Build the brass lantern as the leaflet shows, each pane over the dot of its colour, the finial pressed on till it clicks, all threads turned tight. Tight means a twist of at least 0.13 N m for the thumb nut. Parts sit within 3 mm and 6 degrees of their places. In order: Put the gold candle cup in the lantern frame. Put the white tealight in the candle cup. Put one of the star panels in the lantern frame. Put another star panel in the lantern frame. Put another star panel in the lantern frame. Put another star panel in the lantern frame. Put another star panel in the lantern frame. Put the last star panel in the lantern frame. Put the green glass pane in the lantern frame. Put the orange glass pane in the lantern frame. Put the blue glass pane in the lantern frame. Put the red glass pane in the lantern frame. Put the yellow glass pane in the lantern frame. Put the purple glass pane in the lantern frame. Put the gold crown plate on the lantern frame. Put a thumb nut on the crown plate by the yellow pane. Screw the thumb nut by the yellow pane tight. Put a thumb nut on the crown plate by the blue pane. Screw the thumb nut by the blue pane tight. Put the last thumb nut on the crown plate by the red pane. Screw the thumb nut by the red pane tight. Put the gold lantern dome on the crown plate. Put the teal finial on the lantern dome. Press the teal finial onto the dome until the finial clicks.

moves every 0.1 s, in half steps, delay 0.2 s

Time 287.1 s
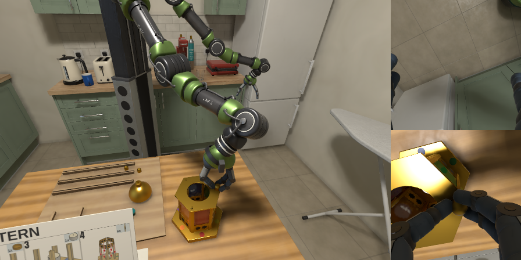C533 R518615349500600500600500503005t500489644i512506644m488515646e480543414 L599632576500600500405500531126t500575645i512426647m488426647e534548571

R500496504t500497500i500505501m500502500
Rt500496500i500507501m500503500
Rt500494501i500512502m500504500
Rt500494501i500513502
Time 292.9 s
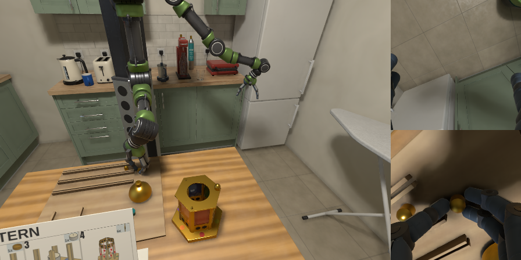C533 R438649400500600500595500469013t500485646i512516647m488514647e432573475 L599632576500600500405500531126t500575645i512426647m488426647e534548571

Rt500504499i500498500m500496499
Rt500510496i500494497m500491497
Rt500516493i500489495m500486495
Rt500516492i500487494m500486494
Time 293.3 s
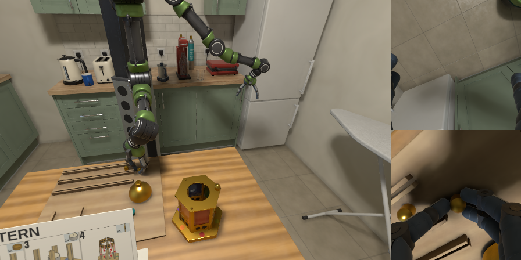C533 R438649400500600500595500469010t500486645i512514647m488513647e432573475 L599632576500600500405500531126t500575645i512426647m488426647e534548571

Rt500515493
Rt500514494
Rt500513494
hold
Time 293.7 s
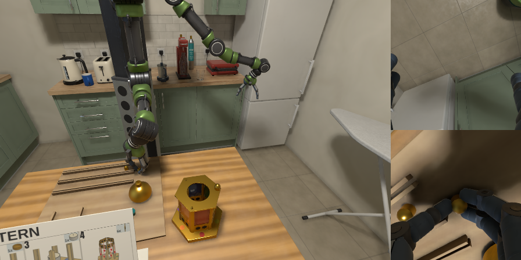C533 R438649400500600500595500469007t500489644i512513646m488512646e432573475 L599632576500600500405500531126t500575645i512426647m488426647e534548571

hold
R508468492500490500500
R524436481500476500500
R553408459500450500500
R580398438502428500500
R602400421502412500500
R612406413500406500500
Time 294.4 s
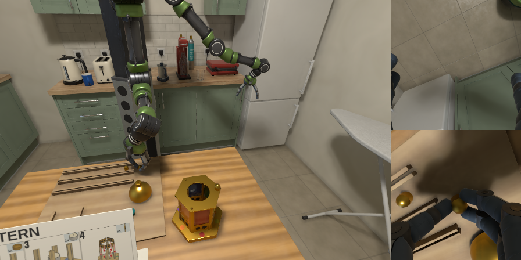C533 R443640396500600500599500484007t500489644i512513646m488512646e432573474 L599632576500600500405500531126t500575645i512426647m488426647e534548571

R616412411500406500500
R620414409500408498500
R620418407500408498500
R622422407500410498500
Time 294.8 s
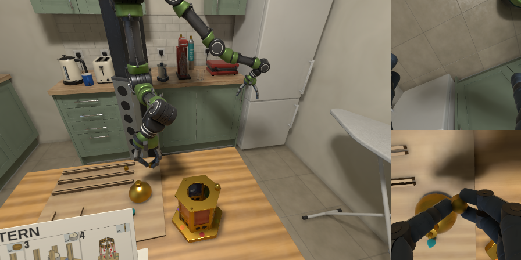C533 R461625383499600500594501534007t500489644i512513646m488512646e437574463 L599632576500600500405500531126t500575645i512426647m488426647e534548571

R624428405500410500500
R624434405498414500500
R610456415498426498500
R588476434498440498500
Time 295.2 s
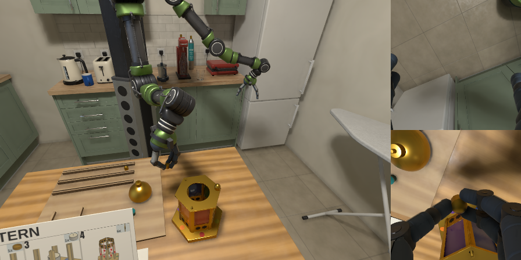C533 R478614370500600501571500570007t500489644i512513646m488512646e444572453 L599632576500600500405500531126t500575645i512426647m488426647e534548571

R555492459500462498500
hold
R508498494
hold
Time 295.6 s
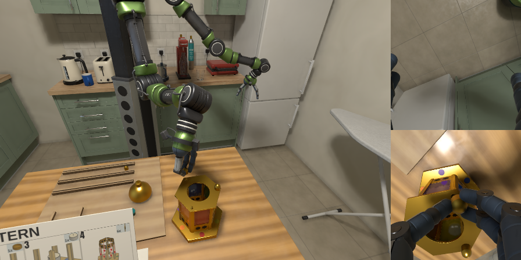C533 R494609357499600500540500592007t500489644i512513646m488512646e452569442 L599632575500600500405500531126t500575645i512426647m488426647e534548571

hold
hold
R492508498506500496500t500513495i500487494
R488516496512500494500
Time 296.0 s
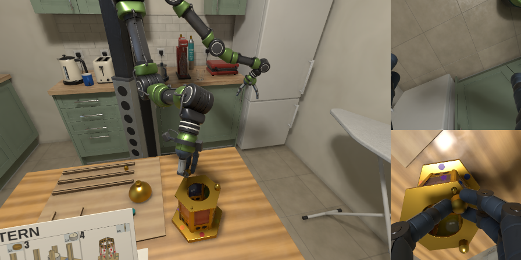C533 R495609357500600500538500592007t500489644i512513646m488512646e452569442 L599632576500600500405500531126t500575645i512426647m488426647e534548571

R486518494516500494500
R488516494514500496500
R492512498
R494510500504500498500
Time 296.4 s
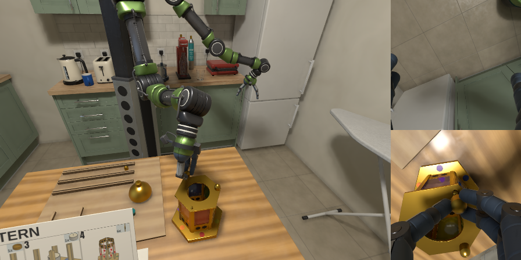C533 R494611356502600505538495592007t500488644i512512646m488511646e452568441 L599632576500600500405500531126t500575645i512426647m488426647e534548571

R496510502
R498508502
R498508502
R498508500500506500500
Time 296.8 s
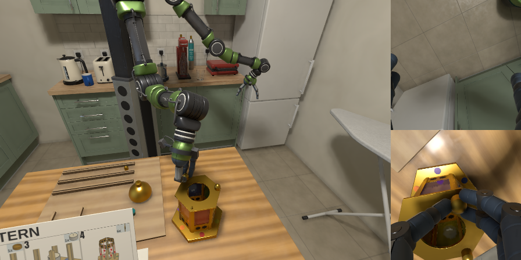C533 R493613356503600509538490592007t500488644i512512645m488511646e452568440 L599632575500600500405500531126t500575645i512426647m488426647e534548571

R496506502500536500500
R496504502500572500500
R494502502500600500500
R494500504500612500500
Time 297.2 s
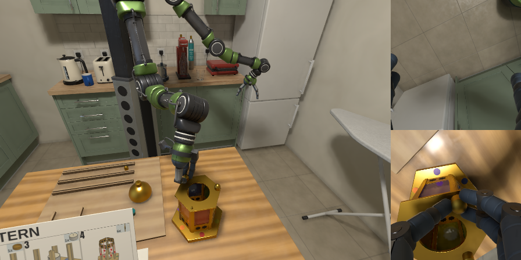C533 R493615356504600509546490588007t500488644i512512646m488512646e453568439 L599632576500600500405500531126t500575645i512426647m488426647e534548571

R494500504500618500500
R494500504500614500500
R494500502502584500500
hold
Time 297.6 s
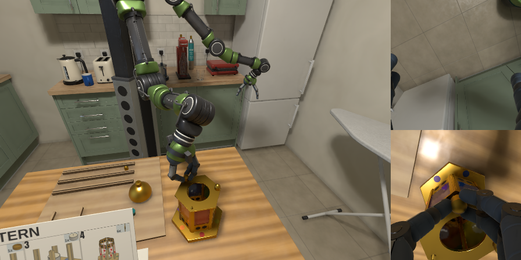C533 R493615357509599505588490547007t500488644i512512645m488512646e456565434 L599632576500600500405500531126t500575645i512426647m488426647e534548571

R496500500
hold
R498500500500502500500
hold
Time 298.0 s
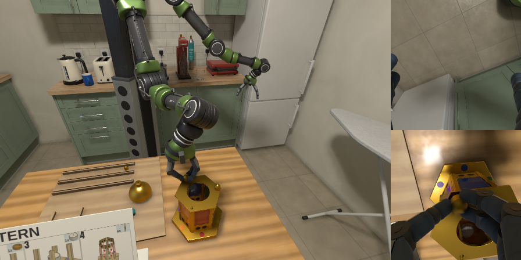C533 R493615357510599502597490520007t500489644i512513646m488512646e457564431 L599632576500600500405500531126t500575645i512426647m488426647e534548571

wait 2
Rt500506498i500493498m500493498
Rt500501500i500499500m500499500
Rt500498500i500501500m500501500
Rt500497500i500502500m500502500
Rt500496499i500503499m500503499
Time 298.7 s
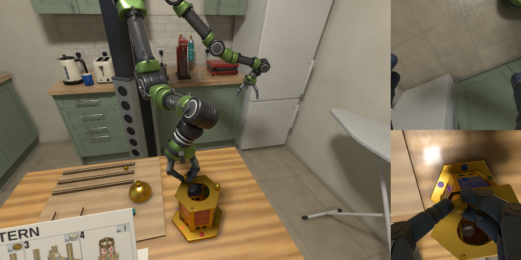C533 R493615357510600502598490519009t500487645i512514646m488513647e457564431 L599632576500600500405500531126t500575645i512426647m488426647e534548571

Rt500497500i500503500m500503500
Ri500503500m500503500
Rm500502500
R498498502498474506500
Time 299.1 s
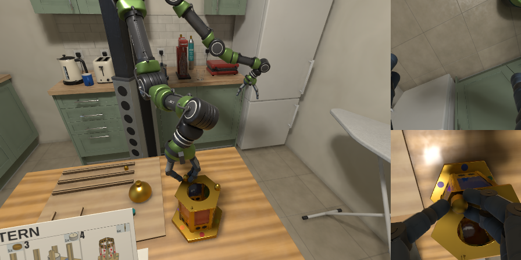C533 R493615357510600502598490519017t500484644i512518646m488517646e457564431 L599632575500600500405500531126t500575645i512426647m488426647e534548571

R502498502492430514500t500498500m500501500
R504498504490386518500t500497500m500501500
R504498504490360514500t500497501m500501500
R500498502494352508500m500501500
R498498500496348502500
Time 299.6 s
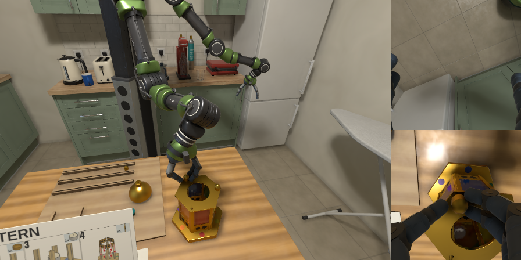C533 R493615357503600502584497555020t500482645i512518646m488518646e456566437 L599632575500600500405500531126t500575645i512426647m488426647e534548571

R498498500498348500500t500504500i500496500m500496500
R498498498498348498500t500505500
R500498498496374498500t500505500m500496500
R500498496496420498500t500499500i500496500m500495500
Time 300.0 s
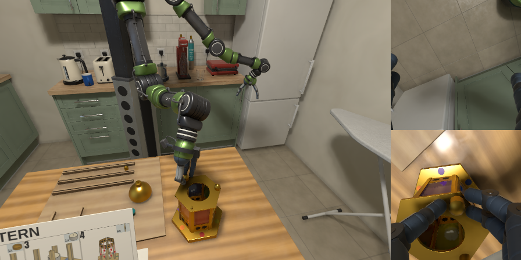C533 R493615357499600502516498599018t500482645i512517646m488517646e448570446 L599632576500600500405500531126t500575645i512426647m488426647e534548571

R498498498496488498500t500499500i500496500
R496498500498556500500m500501500
R496500502500608500500t500505498i500499499m500497498
R496498500500636500500t500510496i500497498m500494497
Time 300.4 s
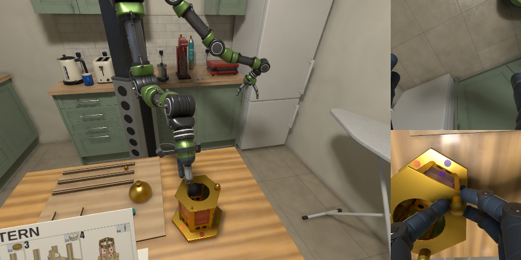C533 R494615356500600500474500597014t500483645i512513646m488514647e446571447 L599632576500600500405500531126t500575645i512426647m488426647e534548571

R496498500498646500500t500514495i500493497m500490497
R496498500498650502500
R496496502498650502500m500491497
R496496502498652502500t500510496
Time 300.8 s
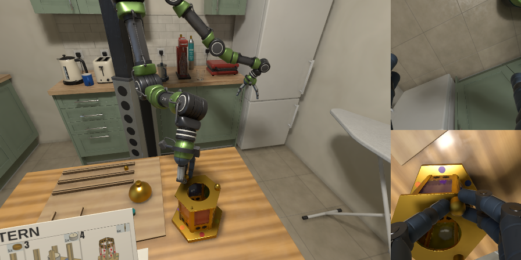C533 R493615357500600501536499593009t500486644i512511645m488513646e451569443 L599632575500600500405500531126t500575645i512426647m488426647e534548571

R496496502498628502500t500505498i500497499m500495498
R496496502500586502500t500499500i500499500m500499500
R498496500500518502500t500498500i500501500m500501500
R498498498500446500500t500497500i500503500m500502500
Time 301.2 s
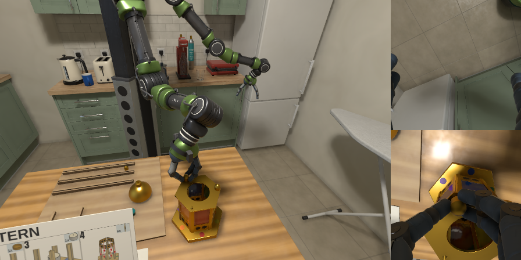C533 R493615357500600500595500532008t500487644i512511645m488513646e459564432 L599632576500600500405500531126t500575645i512426647m488426647e534548571

R498498498500392500500t500497500i500504500m500503500
R498498498500362500500
R498498500500350500500m500502500
R500498500498348500500
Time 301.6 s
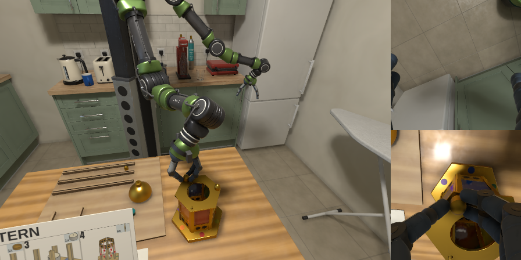C533 R493615357500600500589500546014t500484645i512514646m488515646e458565435 L599632575500600500405500531126t500575645i512426647m488426647e534548571

R500498500498346498500t500503501i500497501m500495500
R500498500498348498500m500495500
R500496498496374498500t500503501i500496501m500495500
R500498498496420498500t500502499i500499499m500499499
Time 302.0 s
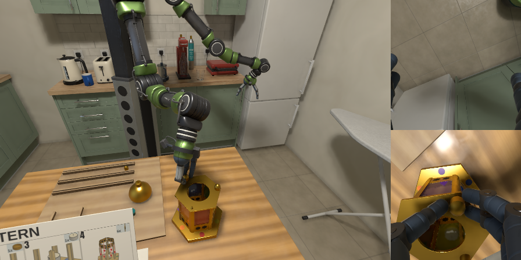C533 R493615357500600502516499599014t500484645i512515646m488515647e448570446 L599632576500600500405500531126t500575645i512426647m488426647e534548571

R498500498498488498500t500507497i500497498m500496498
R496500500500556500500t500511495i500494497m500493497
R496498502500608500500t500507497i500495498m500494498
R496498502500636500500m500493498
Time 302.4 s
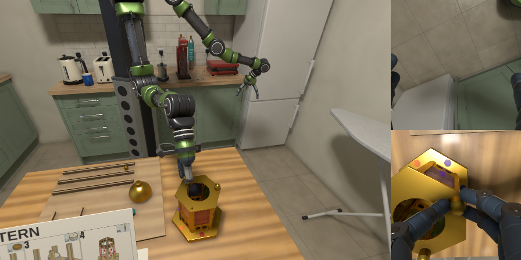C533 R494615356500600500477500597010t500486645i512512646m488513646e446571447 L599632576500600500405500531126t500575645i512426647m488426647e534548571

R494498502498648500500t500508497i500495499m500493498
R494496502498650502500t500510496i500494498m500492497
R496496502498650502500t500511496m500491497
R496496502500650502500t500510496i500495498m500492497
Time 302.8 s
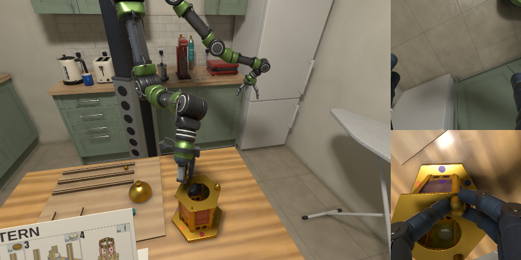C533 R493615357501600501536499593009t500486645i512511645m488512646e450569444 L599632575500600500405500531126t500575645i512426647m488426647e534548571

R496496502500628502500t500505498i500497499m500496498
R496496502500586502500t500499500i500499500m500499500
R498496500500520502500t500498500i500501500m500501500
R498498498500448502500t500497500i500503500m500502500
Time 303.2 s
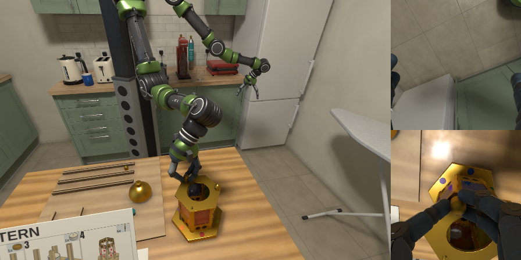C533 R493615357501600500595499532009t500487644i512511646m488513646e459564432 L599632575500600500405500531126t500575645i512426647m488426647e534548571

R498498498500392500500t500496500i500504500m500503500
R498498498500360500500
R498498500498350500500t500499500
R500498500498348500500i500502500m500502500
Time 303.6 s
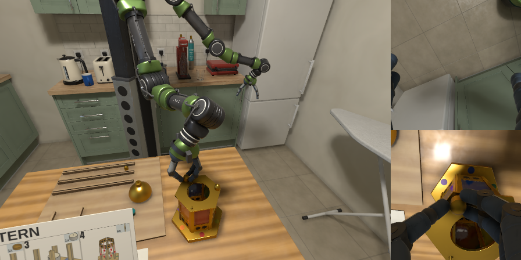C533 R493615357500600501584499554015t500483645i512515646m488516647e456566437 L599632576500600500405500531126t500575645i512426647m488426647e534548571

R500498500498348500500t500503501i500496501m500495500
R500498500498346498500
R500498498496374498500t500503501
R498498498496420498500t500501500i500499500m500499500
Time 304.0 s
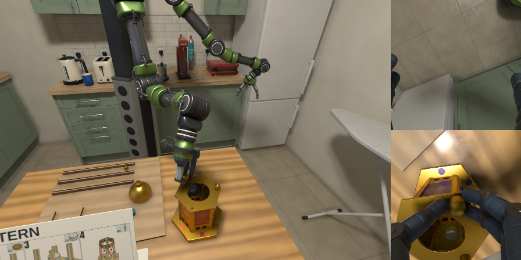C533 R493615357499600502517499599015t500483645i512515647m488515647e448570446 L599632576500600500405500531126t500575645i512426647m488426647e534548571

R498498498498488498500t500505498i500496498m500496498
R496500500500556500500t500509496i500493497m500493497
R496500500500608500500i500494497
R496498500500636500500t500508497i500495498m500492497
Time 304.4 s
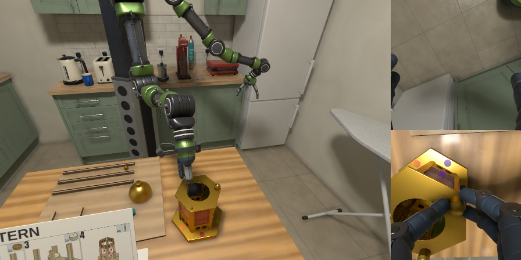C533 R494615357500600500477500597010t500485645i512511647m488513647e446571447 L599632576500600500405500531126t500575645i512426647m488426647e534548571

R496498502498646500500t500509497i500495498
R496498502498650502500i500494498m500492497
R496498502498650502500t500510496m500491497
R496498502498652502500
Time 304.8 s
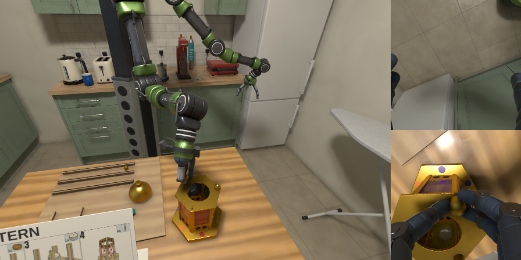C533 R493615357501600501536499593008t500486645i512510646m488512646e451569443 L599632576500600500405500531126t500575645i512426647m488426647e534548571

R496496502498628502500t500505499i500497499m500496499
R496496500500586502500t500499500i500499500m500499500
Rt500498500i500501500m500501500
Rt500497500i500503500m500502500
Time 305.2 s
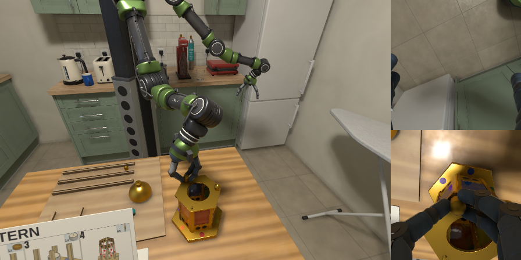C533 R493615357501600500595500532009t500486645i512511646m488513647e459564432 L599632576500600500405500531126t500575645i512426647m488426647e534548571

R496498500500504500500t500496500i500504500m500503500
Rt500497500i500503499m500503499
Rt500499500i500503499m500503499
hold
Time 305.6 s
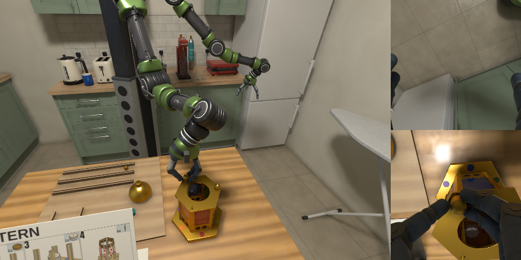C533 R493615357500600500598500520016t500482645i512514647m488516647e460563431 L599632576500600500405500531126t500575645i512426647m488426647e534548571

Rm500501500
hold
R500498502
hold
Ri500499500
Rt500499500i500502501
R498498502
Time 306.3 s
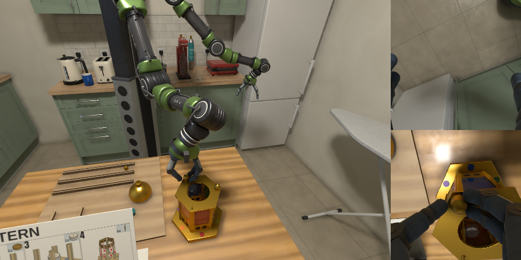C533 R493615357500600500598500520019t500482645i512517646m488518646e460563431 L599632575500600500405500531126t500575645i512426647m488426647e534548571

Rt500498500m500501500
hold
R498498502500492500500i500501500
R498498502500454500500
R500498502500408500500
R500498502500372500500
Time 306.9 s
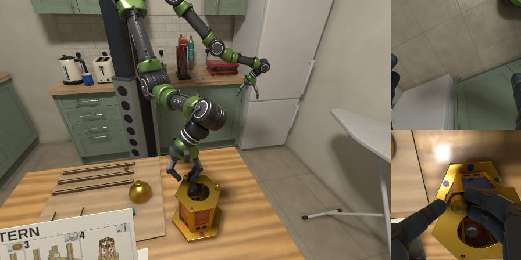C533 R493615357500600500597500526022t500480645i512519646m488519646e460563432 L599632575500600500405500531126t500575645i512426647m488426647e534548571

R500498500500356500500
R498498500498350500500
R498498500498348500500t500503500i500496500m500497500
R498498500498348498500t500504500i500495500m500496500
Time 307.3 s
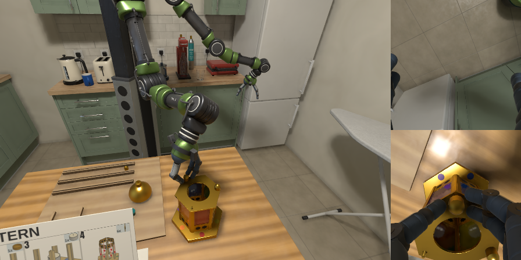C533 R494615357500600501555499583022t500480645i512519646m488519646e453568441 L599632576500600500405500531126t500575645i512426647m488426647e534548571

R500496498498356498500m500496500
R500496496496396498500t500499500i500495500m500496500
R498498498496450498500t500499500i500496500m500496500
R496498500498524500500m500496500
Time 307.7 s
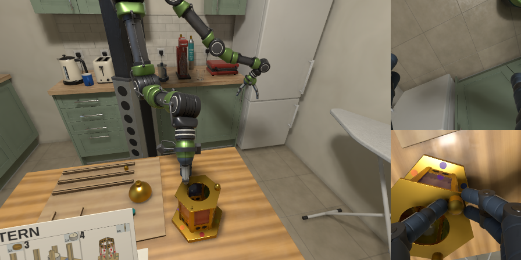C533 R494615357500600501481499598015t500482645i512514647m488515646e446571447 L599632575500600500405500531126t500575645i512426647m488426647e534548571

R496500502500584500500t500502500i500499500m500500499
R496498502500624500500t500506498i500496498m500497498
R496498500498644500500t500511496i500494497m500494497
R496498500498650502500t500512495i500492496m500492497
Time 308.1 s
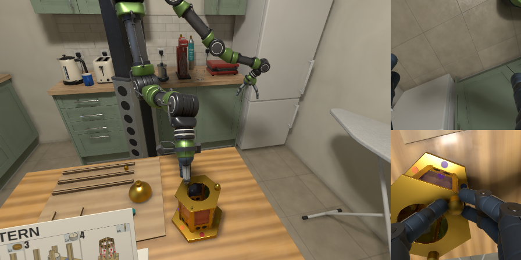C533 R494615357500600501507499600012t500483645i512511646m488513646e448570446 L599632576500600500405500531126t500575645i512426647m488426647e534548571

R496496500498650502500
R496496502498650502500i500494498
R496494502498644502500t500507498i500495499m500495499
R496494502500608502500t500502499i500498499m500498499
